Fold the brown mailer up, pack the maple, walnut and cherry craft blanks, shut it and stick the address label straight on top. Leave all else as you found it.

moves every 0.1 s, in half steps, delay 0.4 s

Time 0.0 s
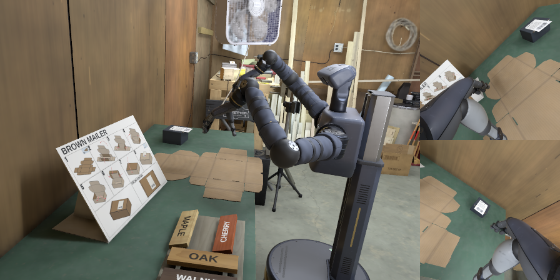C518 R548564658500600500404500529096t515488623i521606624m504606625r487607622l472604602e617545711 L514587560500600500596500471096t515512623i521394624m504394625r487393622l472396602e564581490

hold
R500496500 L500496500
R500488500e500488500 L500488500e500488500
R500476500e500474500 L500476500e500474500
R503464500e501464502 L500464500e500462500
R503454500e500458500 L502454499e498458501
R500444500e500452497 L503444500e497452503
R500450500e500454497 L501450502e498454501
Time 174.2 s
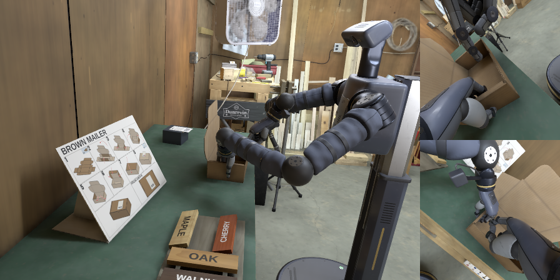C518 R554607560509600501400509502000t532578594i529610621m505540564r490538559l478538555e582573637 L525631553500600500484500401004t516461622i521442625m504441624r488440620l473439609e570587471

R504522502
R505522503
R507528505i499499501
R505534506
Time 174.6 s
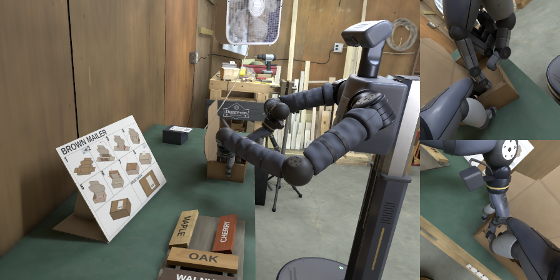C518 R551614555509600501400509503000t532578594i529610621m505540564r490538559l478538555e582575635 L525631553500600500484500401004t516461622i521442625m504441624r488440620l473439609e570587471

R505538506
R504540507i500495502
R501538507
R499536508
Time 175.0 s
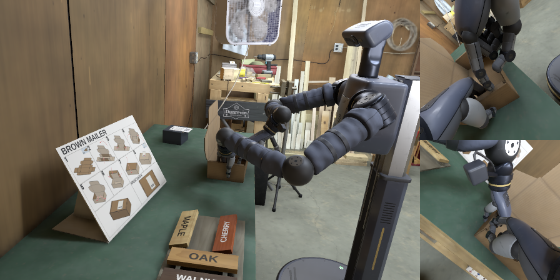C518 R552616555505600499400505502000t532578594i529614620m505540564r490538559l478538555e583576636 L525631553500600500484500401004t515460622i521442625m504441624r488440621l473439609e570587471

Ri499489505
Ri498488505
Ri498486506
R497534505 Lt506479490i500513494
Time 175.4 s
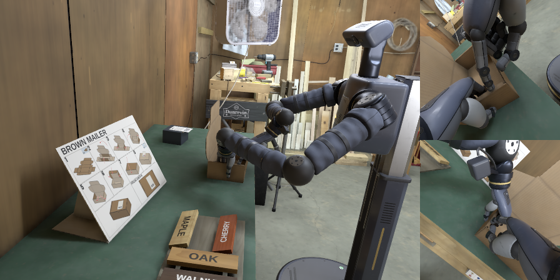C518 R553617556501600498400501502000t532578594i530617618m505540564r490538559l478538555e584577637 L526631553500600500485500401004t515460622i521442625m504440624r488440621l473439609e570587471

R500538506i498485506 Lt505486494i500510496m500502499r500503499
R501542507i498487505 Lt505490496i500508497m500501499r500502499
R502548509i498486505 Lt504493498i499506498m500501500l500499500
R505550509i497485506 Lt504495499i499505499m499500500
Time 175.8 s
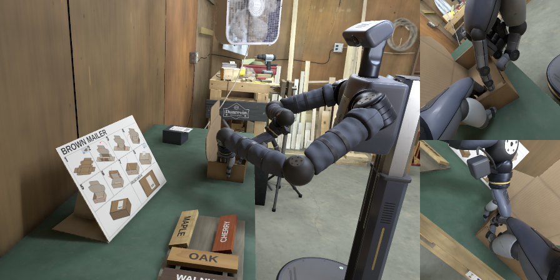C518 R553617556501600498400501502000t532578594i530617618m505540564r490538559l478538555e584578637 L526631553500600500485500401004t515460622i521442625m504440624r488440621l473438609e570587471

R505552512 Lt504496499i500504499r500501499
R502554511i495481508 Lt504497499i500503499m500499500
R502556511i495478508 Lt503495499i500504499m501502500l500499500
R502558511i495476509 Lt502496499i500503499r500499500
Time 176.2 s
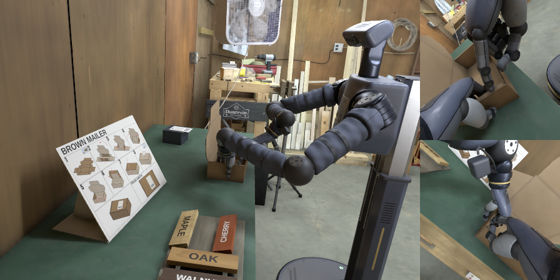C518 R553618555499600497400499502000t532578594i531619617m505540564r490538559l478538555e584579637 L526631553499600500485500401006t515462622i521442625m504440625r488440621l473438609e570587471

hold
Ri494471511 Lr500497501
R498554510i494469511 Lt502496499l500499500
Ri493468511
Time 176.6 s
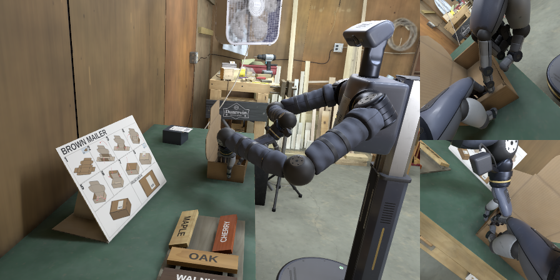C518 R554619556497600496400497502000t532578594i531623615m505540564r490538559l478538555e585580638 L526631553499600500485500401007t516463623i521442625m504440625r488440620l473437609e570588471

Ri493466511
Ri493464511
Ri493463511
Ri493462511 Ll500499500
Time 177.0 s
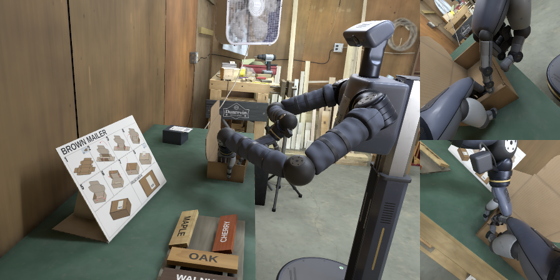C518 R554620556495600496400495502000t532578594i531622615m505540564r490538559l478538555e585580638 L526631553499600500485500401007t516463623i521442625m504441625r488437621l473436609e570588471

R502554511 Lt501497500i500502500
R502544511 Lt500499500i500501500m500501500l500500501
R501530510i493462510 Lt500501500i500499500m500499500r500499500l500499500
R502510509i493462510e490486488 Lt500502500i500498500m500498500r500497500l500498500
R505488509i493463509 Lt500504500i500497500m500496500r500496500l500497499
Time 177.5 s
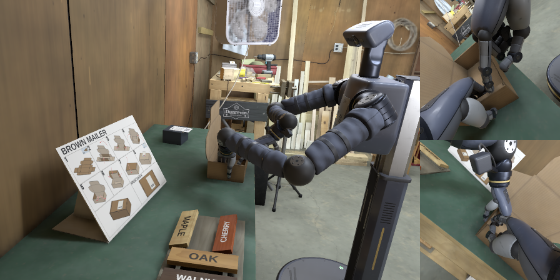C518 R554619556495600496400495502000t532578594i530621616m505540564r490538559l478538555e585580638 L526631553499600500485500401007t516463623i521442625m504441625r488437621l473435609e570588471

R506462510507500478500i494465507 Lt500505500i500496500m500495500r500495500l500496500
R502436514504498486500i499491502 L500496500t500513500i500486499m500488500r500489500l500489500
R500434534502494493500i504519498 L501484502t500521501i500480500m500483500r500481501l500481501
R500452558500490494500i504523496 L501472502t499524501i500477500m500478500r500482501l500479499
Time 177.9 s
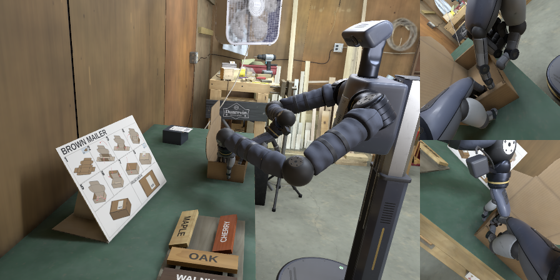C518 R554617557503600499400503502000t532578594i526597624m505540564r490538559l478538555e584577638 L525631553500600500485500401011t516465624i521439625m504438625r488435621l473433609e570588471

R499470582502486496500i504518495e531474585 L500454503r500486500l500488499
R498482596500484497500i502509497e546476600 L500438503t500510500i500492500r500495500
R500486601500482497500 L500420500l500499500
R501488599500482497500 L500410497500496500500
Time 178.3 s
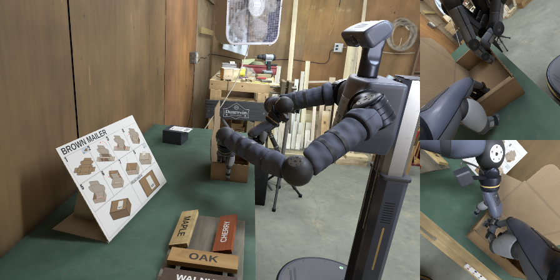C518 R554605564508600500400508498000t532578594i527601624m505540564r490538559l478538555e584571644 L525628553500600500485500401050t515485625i521420625m504421625r488417622l473414610e569587471

R500486598500482500500 L498422486499484498500
R500486598500482500500 L496444474499474498500
R500488598499482498500 L494470466499466498500
R500488598500482497500 L493488464500464500500
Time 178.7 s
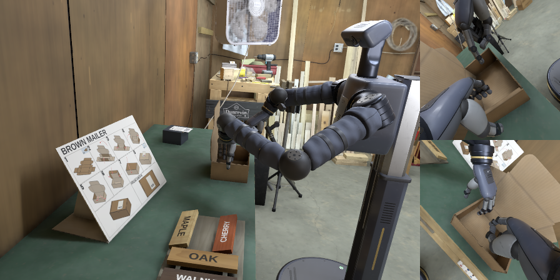C518 R554601585510600502402510485000t532578594i529610621m505540564r490538559l478538555e596566665 L525612553500600500486500401068t515495625i521412625m504412625r488411622l472409609e566580470

R500486598502482499500 L493498464500462500500
R500486598500482500500e580470547 L493502464499462498500
R501490587500484500500 L494502466499462498500
R500490571500488500500 L494500466500462500500
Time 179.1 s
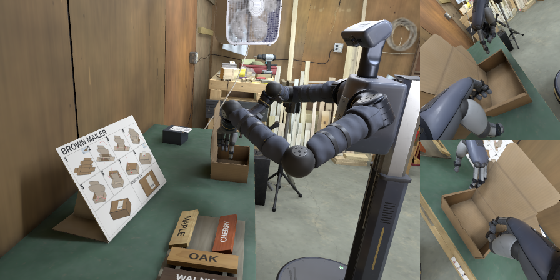C518 R554598607510599503405510472000t532578594i529610621m505540564r490538559l478538555e613562681 L524604547501600500509500400068t515495625i521412625m504412625r488411622l473409609e569577462

R500494540 L494502463497462500500
R499498514500498500500 L491502462497464500500
L493502464500464500500
L493502464500462500500
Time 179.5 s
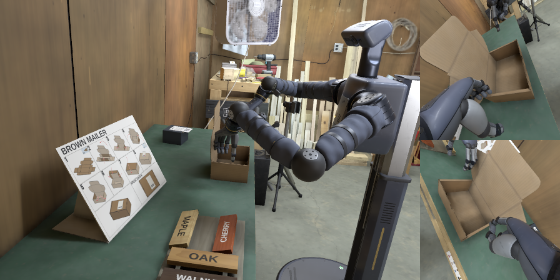C518 R554595625509599504408510461000t532578594i529610621m505540564r490538559l478538555e628557689 L523604539501600499537499407068t515495625i521412625m504412625r488411622l473409609e574576454

L496500464499462498500e518488474
L496500464499462498500
L493500464499462498500
L493500464497464500500
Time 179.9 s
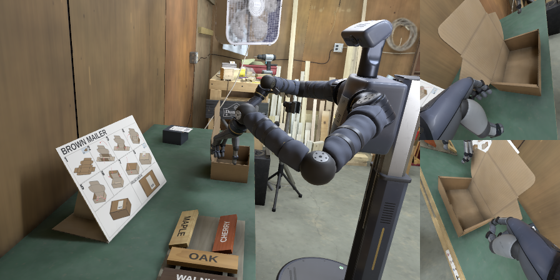C518 R554595627509599504409510460000t532578594i529610621m505540564r490538559l478538555e630557689 L521604531502600499561498421068t515495625i521412625m504412625r488411622l473409609e578575449

L491500462497464500500
L492500460500462500500
L488502455500462500500
L484504448499464498500
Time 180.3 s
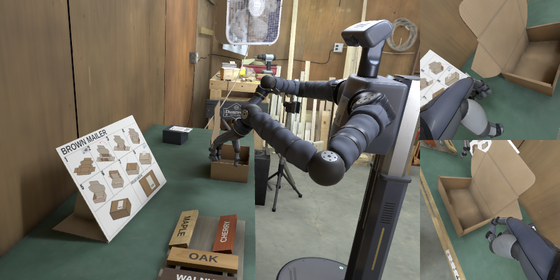C518 R554595627509599504409510460000t532578594i529610621m505540564r490538559l478538555e630557689 L520604523503600499581497441068t515495625i521412625m504412625r488411622l473409609e581573444

L475508431497464497500
L465512417497468497500
L459516409499478498500
L453520406499486498500
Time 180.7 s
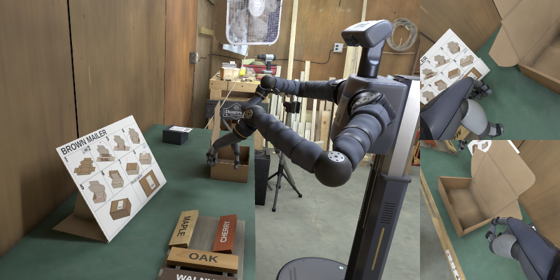C518 R554595627509599504409510460000t532578594i529610621m505540564r490538559l478538555e630557689 L517604513504600500594496466068t515495625i521412625m504412625r488411622l473409609e584572441

L450520406
L449520407499498498500
L449520407499498498500
L450520406499498498500
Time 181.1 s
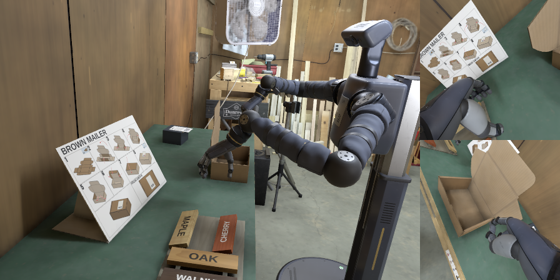C518 R554595627509599504409510460000t532578594i529610621m505540564r490538559l478538555e630557689 L508608495506600500599494484068t515495625i521412625m504412625r488411622l473409609e589570437

L450520406500498497500e488494505
L450520408500498497500
L454516419499498498500
L464516433
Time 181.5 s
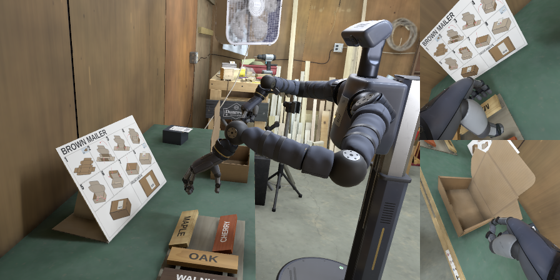C518 R554595627509599504409510460000t532578594i529610621m505540564r490538559l478538555e630557689 L497612474508600499599492485068t515495625i521412625m504412625r488411622l473409609e590569436

L480508462
hold
L500498500
hold
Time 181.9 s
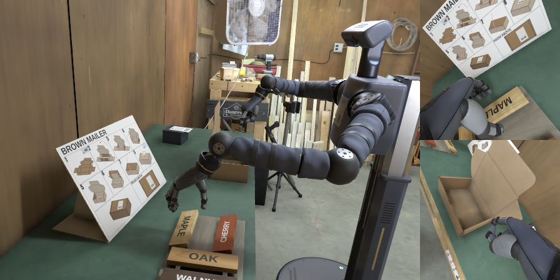C518 R554595627509599504409510460000t532578594i529610621m505540564r490538559l478538555e630557689 L488616456510599499599490487068t515495625i521412625m504412625r488411622l473409609e585569439

hold
hold
hold
L502498499
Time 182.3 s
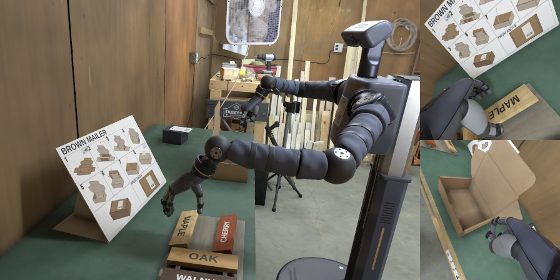C518 R554595627509599504409510460000t532578594i529610621m505540564r490538559l478538555e630557689 L487616455509600499599491487068t515495625i521412625m504412625r488411622l473409609e585569440

R500500500
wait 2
Rt500498502
Rt499485515i498499501m500498511r499499503l500499501
Rt494453531i495497502m500510540r499498526l502496514
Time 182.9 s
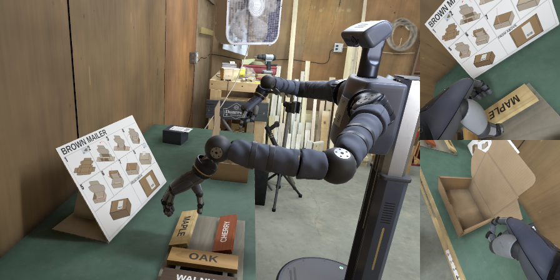C518 R554595627509599504409510460000t532578594i529610621m505540564r490538559l478538555e629557689 L487616455509600499599491487068t515495625i521412625m504412625r488411622l473409609e585569439

Rt488426528i493496503m499541557r498525557l500505540
Rt486429514m499564547r497555559l496539551
Rt488452500i497498501m499556522r498563535l491569532
Rt493476496m499530503l496557510
Rm500511499r500517499l497529496
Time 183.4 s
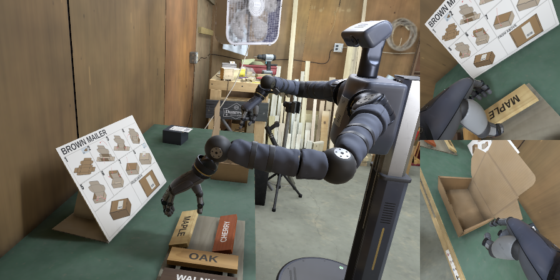C518 R554595627509599504409510460026t528538624i524608623m505549604r490536587l478532572e629557689 L487616455509600499599491487068t515495625i521412625m504412625r488411622l473409609e585569439

Rr500512498l500510496
Rl499506497 L498512501500500497500
L495536504499500493500
Rl500502499 L492550507498500491500
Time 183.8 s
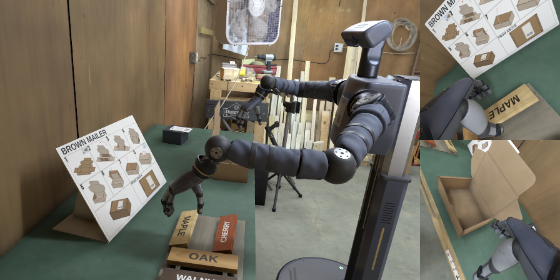C518 R554595627509599504409510460096t516489623i521606624m504604626r487598623l472599605e629557689 L487616455509600499599491487068t515495625i521412625m504412625r488411622l473409609e585569439

L494548505498500494500
L497538503499500496500
L502530499
L502526499
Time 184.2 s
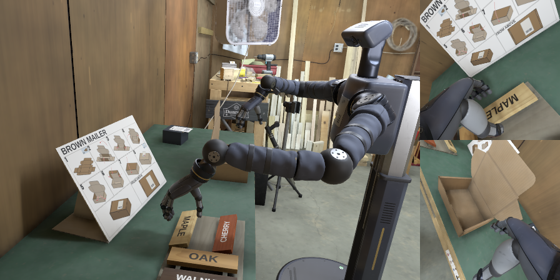C518 R554595627509599504409510460096t515488623i521606624m504606625r487607621l472604602e629557689 L486622455514599498598486487068t515495625i521412625m504412625r488411622l473409609e582571443

L500524500
L498518501
L500508500
hold
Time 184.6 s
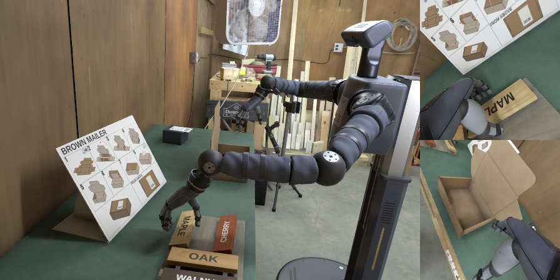C518 R554595627509599504409510460096t515488623i521606624m504606625r487607621l472604602e629557689 L486630455516599498598484487068t515495625i521412625m504412625r488411622l473409609e581574445

hold
hold
Lt500495500i500505500m500505500r500504500l500505501
hold
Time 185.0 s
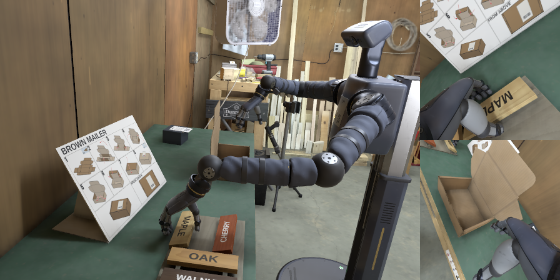C518 R554595627509599504409510460096t515488623i521606624m504606625r487607621l472604602e629557689 L486632455516599498598484487068t515495625i521412625m504412625r488411622l473409609e581575445

Li500505500m500505500r500504500l500504500
Lt499496500i500505500m500505500r500505500l500503500
Lt499496500i500505500m500505500l500503500
Li500505500m500505500r499505500l500504500
Lt500496500i500505500m500505500r499505500
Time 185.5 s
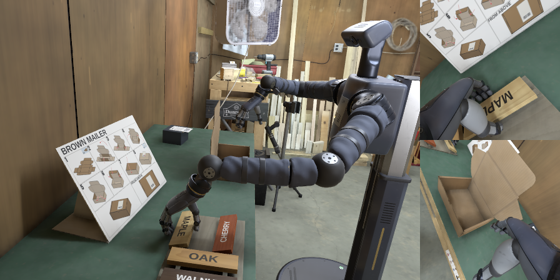C518 R554595627509599504409510460096t515488623i521606624m504606625r487607621l472604602e629557689 L486632455515599498598484487059t516491625i521417625m504417625r488415622l473414610e581575445

Lt500495500i500503500m500501500r500506500l500506500
Lt501482498i500508499m500503499
Lt502468493i499514497m500506498r500504499
Lt503465491i499517497m500508498r500505499
